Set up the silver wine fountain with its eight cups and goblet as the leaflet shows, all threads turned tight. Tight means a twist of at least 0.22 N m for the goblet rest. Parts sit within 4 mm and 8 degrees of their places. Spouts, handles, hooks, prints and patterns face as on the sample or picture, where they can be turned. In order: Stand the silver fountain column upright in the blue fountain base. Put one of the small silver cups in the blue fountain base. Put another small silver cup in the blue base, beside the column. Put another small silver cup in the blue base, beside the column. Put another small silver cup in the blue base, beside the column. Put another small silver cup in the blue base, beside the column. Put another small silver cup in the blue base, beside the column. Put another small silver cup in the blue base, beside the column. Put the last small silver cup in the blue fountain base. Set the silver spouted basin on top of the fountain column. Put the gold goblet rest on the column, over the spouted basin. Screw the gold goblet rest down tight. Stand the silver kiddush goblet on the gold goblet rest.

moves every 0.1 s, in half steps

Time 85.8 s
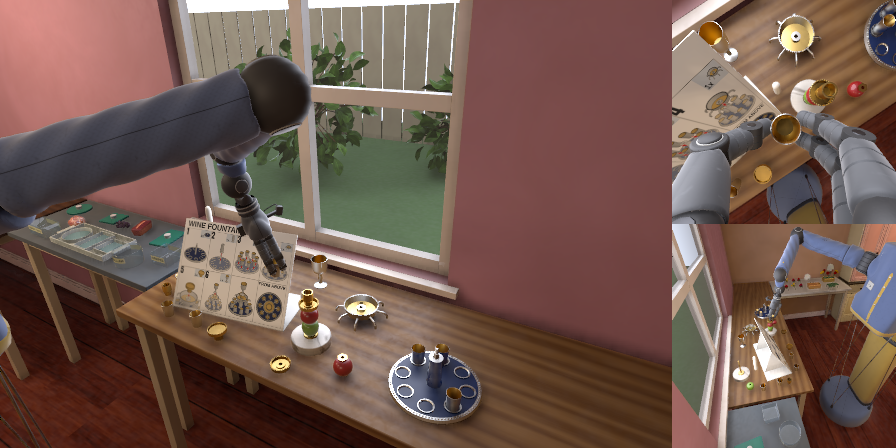C527 R454664519525596510537500407028t500474677i515525678m485525678e474533427

R602480459500510497500e522504421
R604486459500510497500e519508427
R603490460500510497500e516510433
R604496462500510497500e516520435
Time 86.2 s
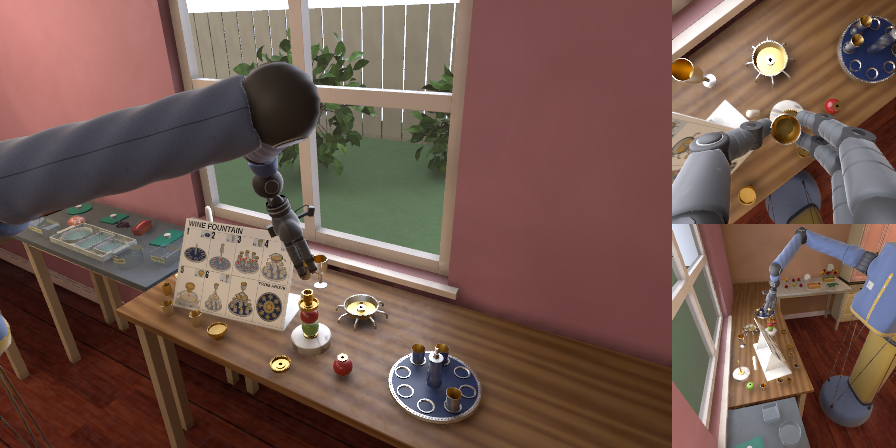C527 R476662511527596508530500405028t500474677i515525678m485525678e477533412

R603500460500510497500e519544433
R603506460500510497500
R603510460500510497500
R601512462500510497500
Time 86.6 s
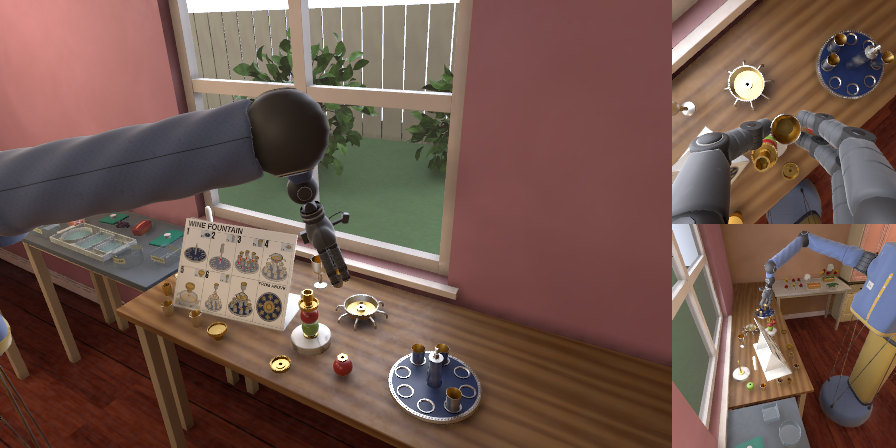C527 R499664502527596506523500403028t500474677i515525678m485525678e480540399

R600516460500510497500
R599518462500508497500e508544462
R601520462502508496500
R600526460502510496500
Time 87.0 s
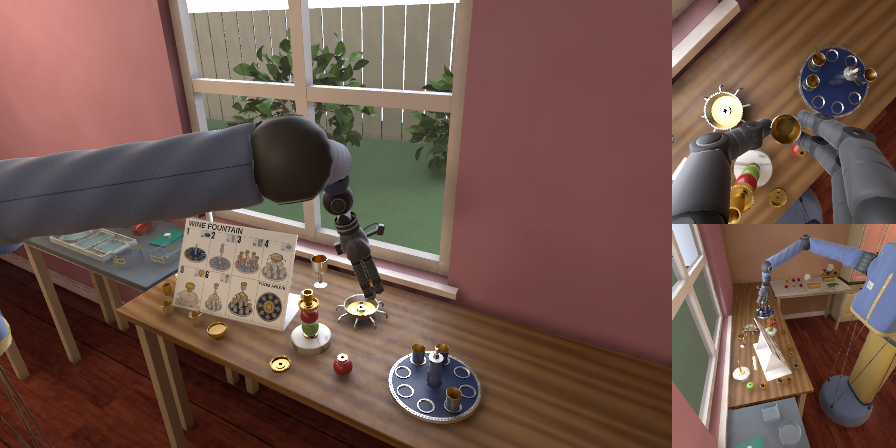C527 R521669494529596504517500401028t500474677i515525678m485525678e482547391

R599526462502510496500
R599526462500510497500
R599526462500510497500e503538497
R599526462502510496500e503542497
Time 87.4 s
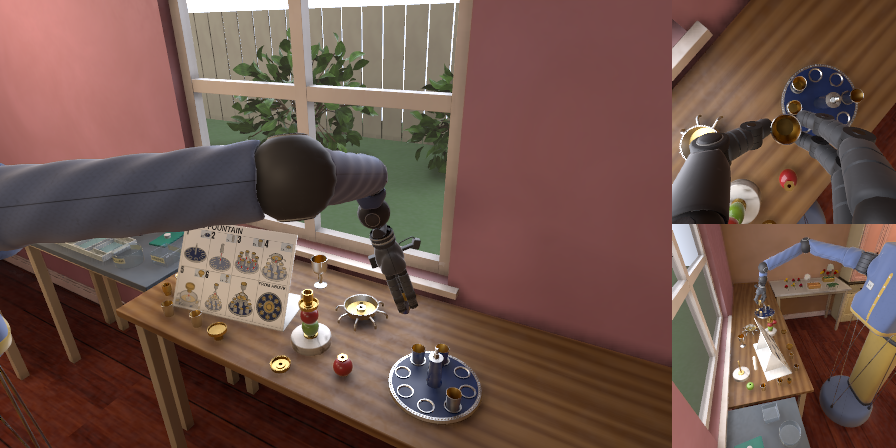C527 R542676486530595502509499400028t500474677i515525678m485525678e482553389

R599526459500510494500
R597526460500510494500
R593530461502512496500
R587540458502514496500
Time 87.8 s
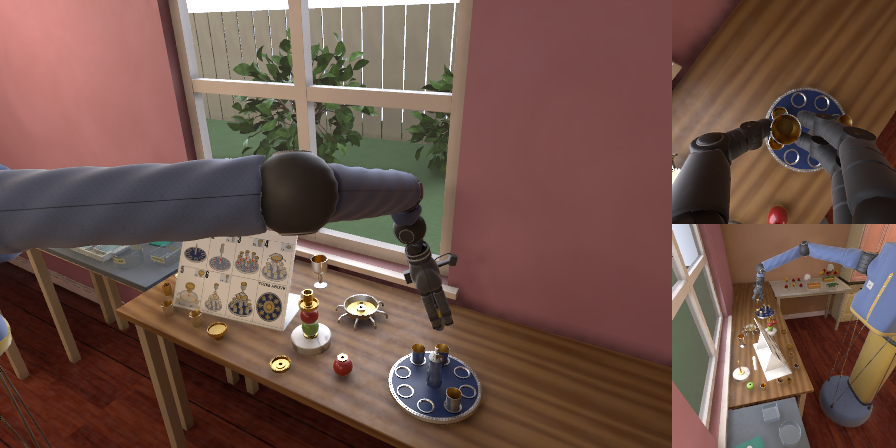C527 R563683477531595500501500400028t500474677i515525678m485525678e483559391

R579552458500514494500
R563570462500512494500
R542582469500512494500
R519578479
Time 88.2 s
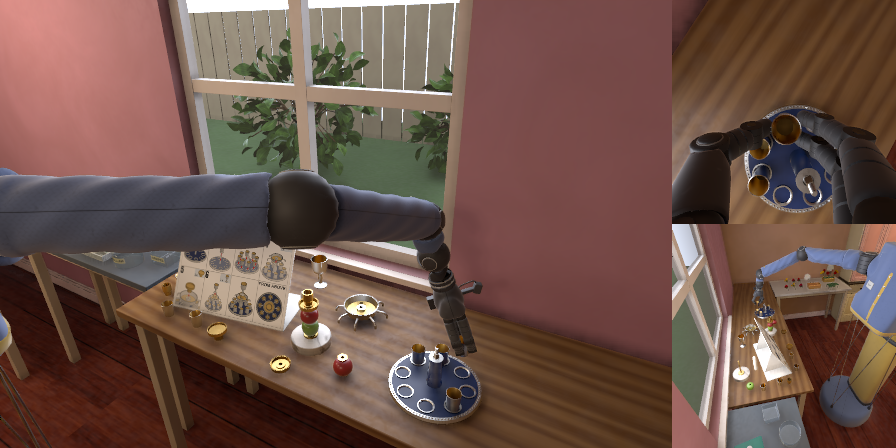C527 R576699469533594496492499400028t500474677i515525678m485525678e483568397

R504564493502504496500
R496542501i500496499m500498500
R494522500
R494508500e498510524
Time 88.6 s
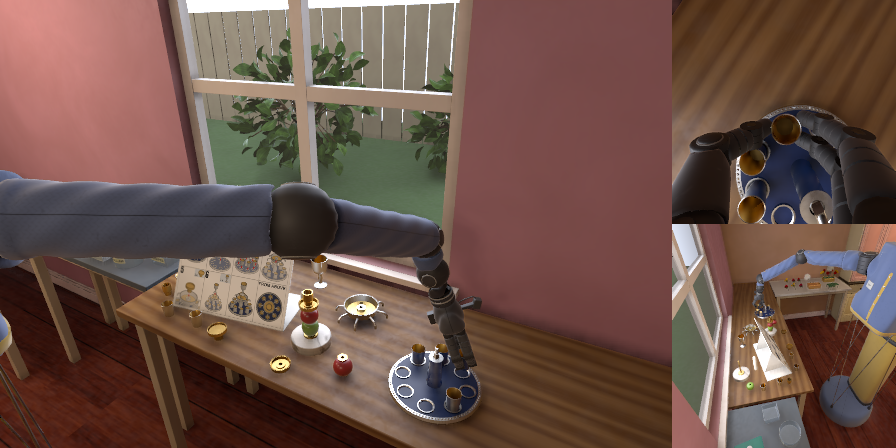C527 R576708468534594496490500400028t500474677i515525678m485525678e482574400

Re498508521
hold
R497496500
hold
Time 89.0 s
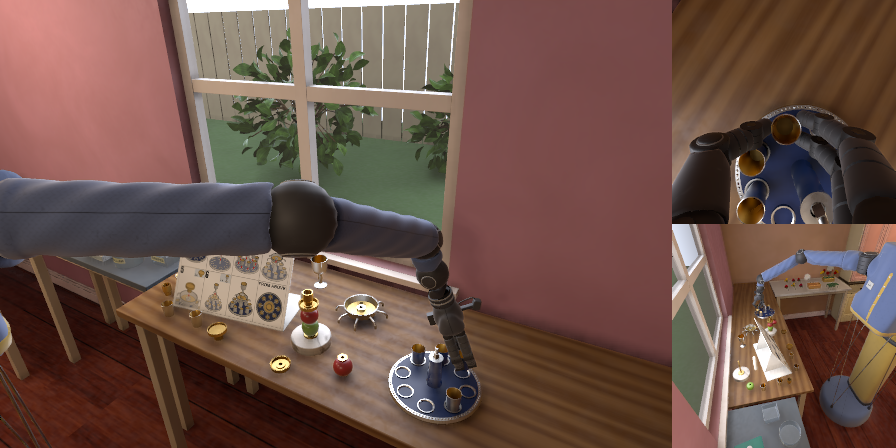C527 R576708469534594496491500400028t500474677i515525678m485525678e482573400

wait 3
R496494498
R494492500
hold
hold
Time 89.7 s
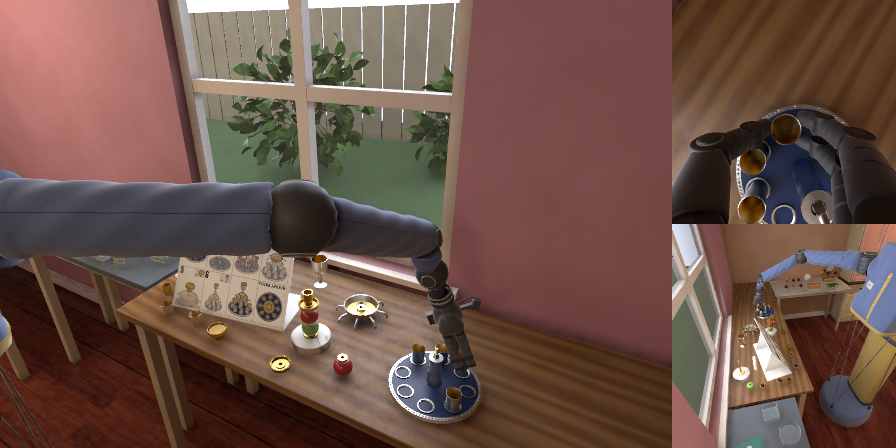C527 R576708469534594496491500400028t500474677i515525678m485525678e482573400

hold
R496508498500500503500
R496520498500500506500
R496520498
R494512500
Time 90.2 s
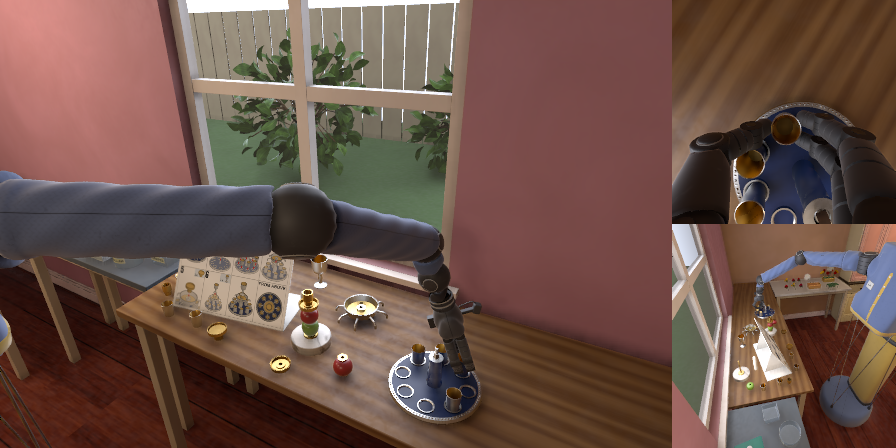C527 R576711469532595496491499400028t500474677i515525678m485525678e482576403

R496504498
R496500498
hold
hold
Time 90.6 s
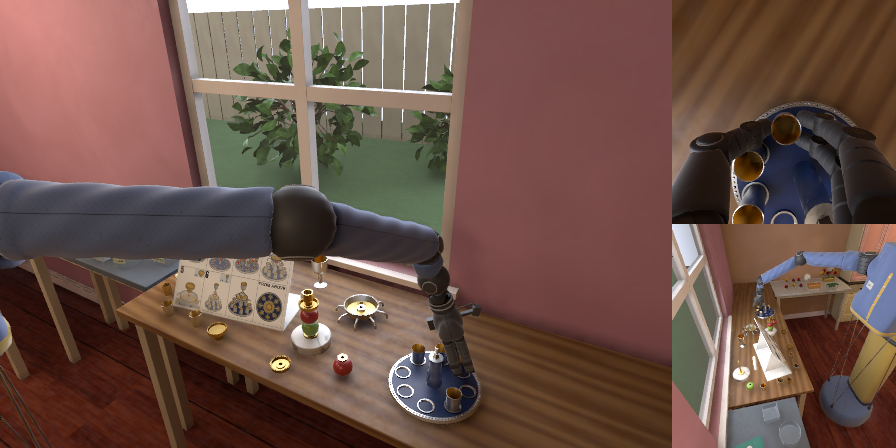C527 R576713469532595496491499400028t500474677i515525678m485525678e482576403

R497500497
R497504497
R497502497
R497500497
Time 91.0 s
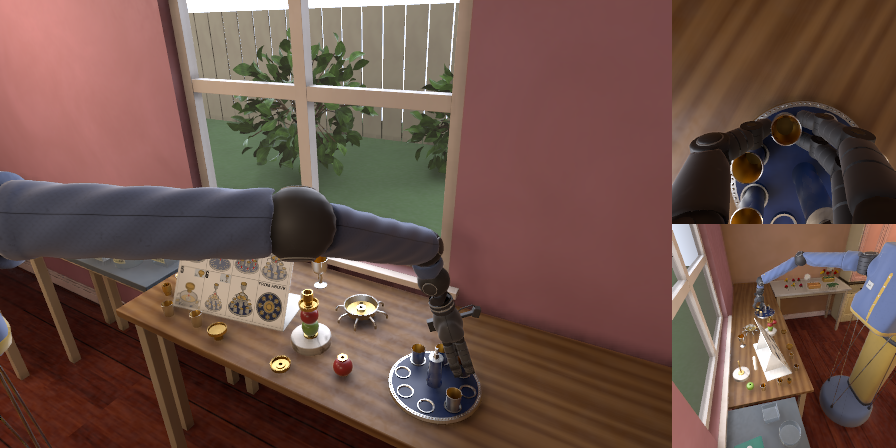C527 R576714469532595496491499400028t500474677i515525678m485525678e481577403

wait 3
Rt500501500i500499500m500499500
R497496500t500499500i500501500m500500501
Rt500498500i500502500m500502500
Rt500497500i500503500m500503500
Rt500496500i500504500m500504499
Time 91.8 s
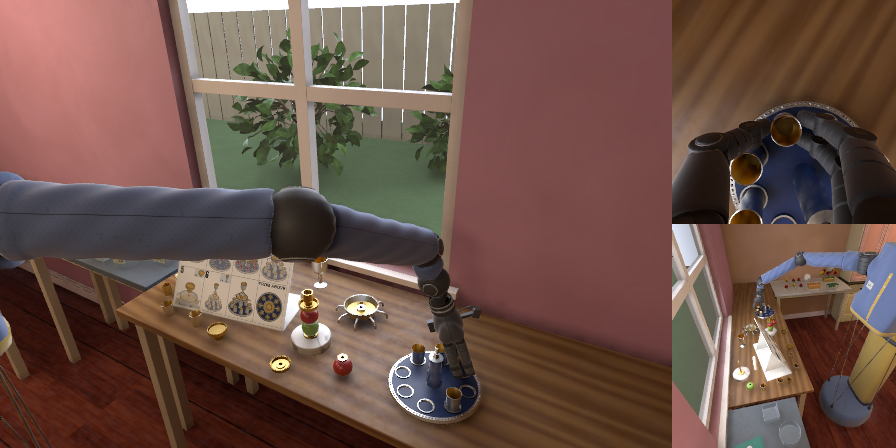C527 R576714469532595496491499400031t500472677i515526678m485526678e481577404

Rt500494500i500506500m500507500
Ri500505500m500505500
hold
hold
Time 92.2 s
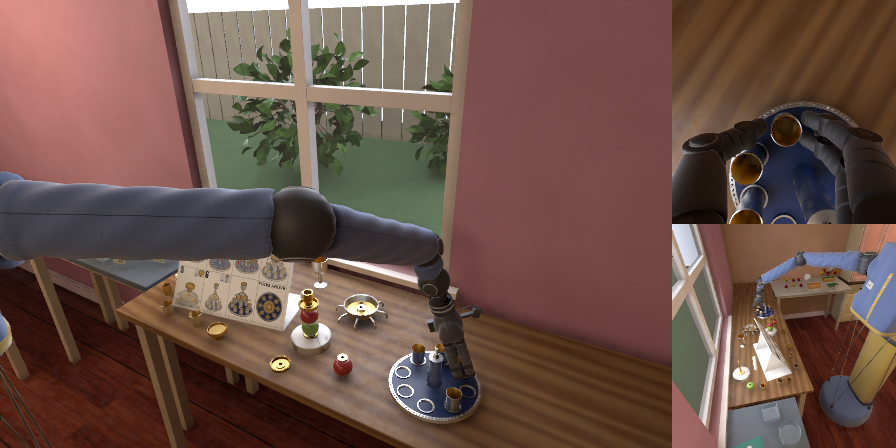C527 R576714469532595496491499400043t500467677i515532678m485532678e481577404

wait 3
R496480498
R496462498500498500500
R494446500
R491440503500498500500
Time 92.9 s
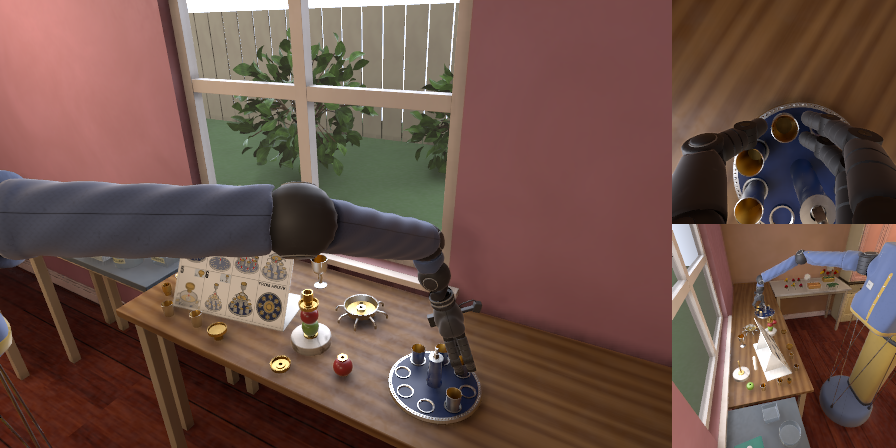C527 R576708469532595497492499400043t500466677i515532678m485532678e482574401

R480424514499494501500
R468412522500490503500
R452410531500486503500
R437418538498484504500
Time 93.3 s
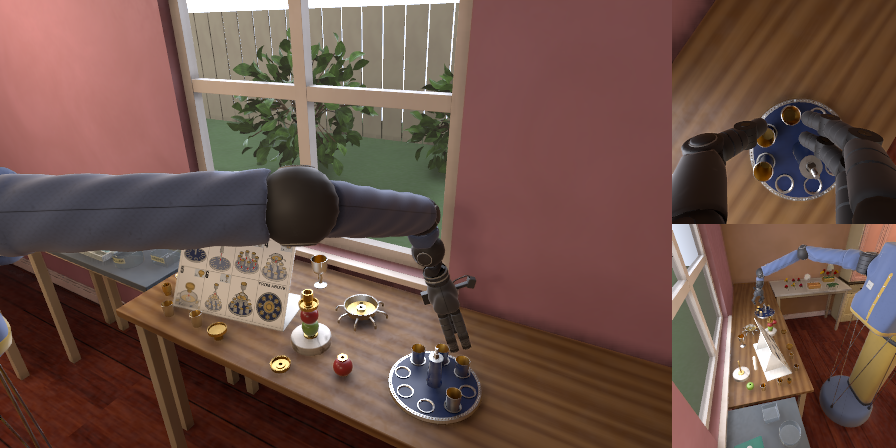C527 R570692473531595499498500400043t500466677i515532678m485532678e483564394

R420430543498482504500
R407444544500482503500e500472489
R396458538500484503500e499474484
R390466532500486503500
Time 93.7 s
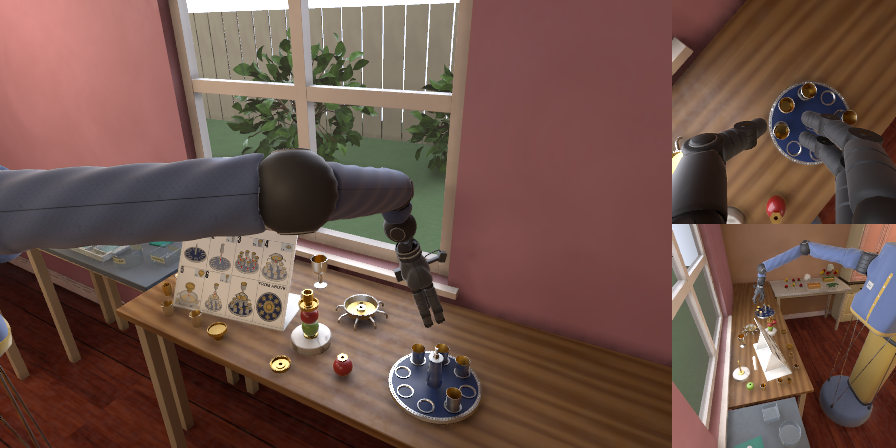C527 R552680482530595503511500401043t500466677i515532678m485532678e483557388

R385472529500488503500
R385478527500488503500
R383478525499488501500
R383480525499488501500e499488501
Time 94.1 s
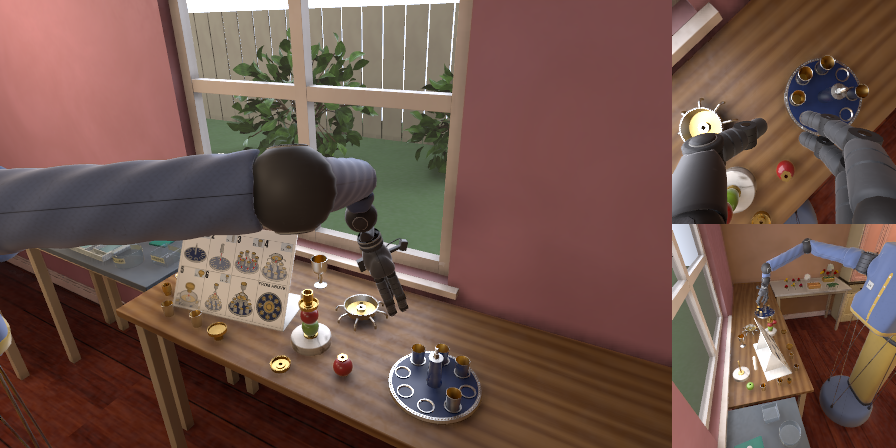C527 R529675487530595505520499402043t500466677i515532678m485532678e483555384

R382478527500488503500
R383476528500488503500
R385474527500488503500
R385476529500488503500e499488523
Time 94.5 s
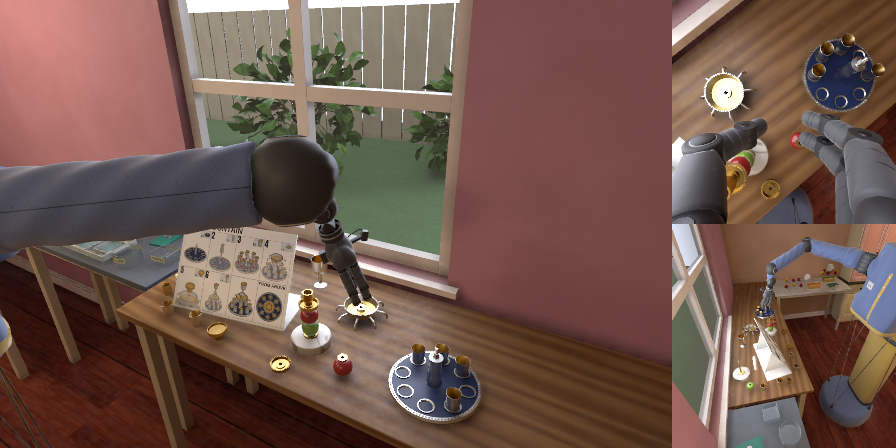C527 R505671493529595508528500404043t500466677i515532678m485532678e482552385

R385478529499486501500
R383480531499486501500
R383488531500486503500
R385492529500486503500e497492547
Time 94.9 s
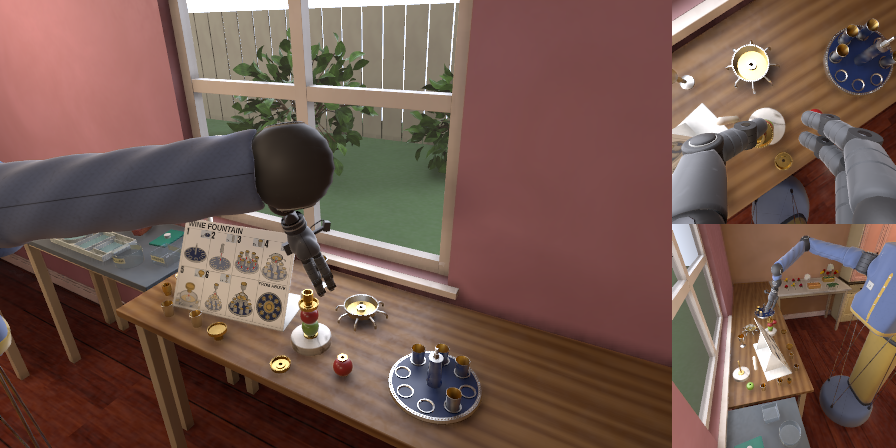C527 R482667499528595511538500407043t500466677i515532678m485532678e482549392

R385500529499486501500e496492559
R385506529499486501500e496498559
R385514529500486503500e494506561
R386516531500486503500e491506569
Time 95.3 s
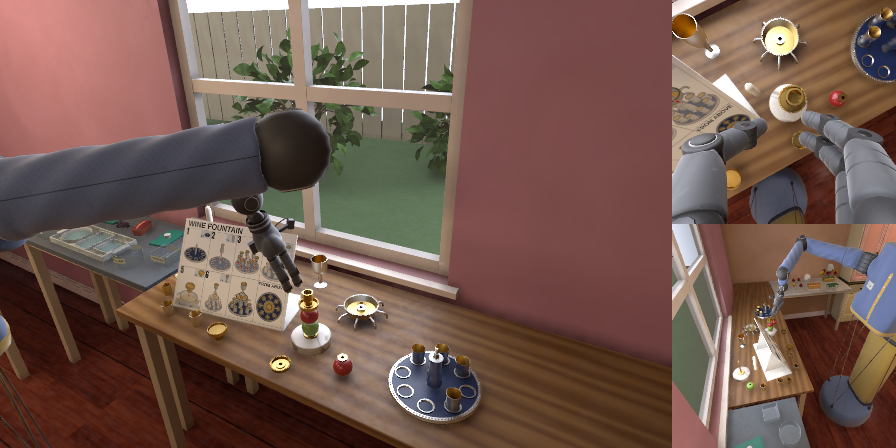C527 R459669506526596513547499412043t500466677i515532678m485532678e481548406

R386522531500486503500e488512577
R387526532499486501500e485516583
R390530532499484501500e484520582
R393532533500484503500e478520584
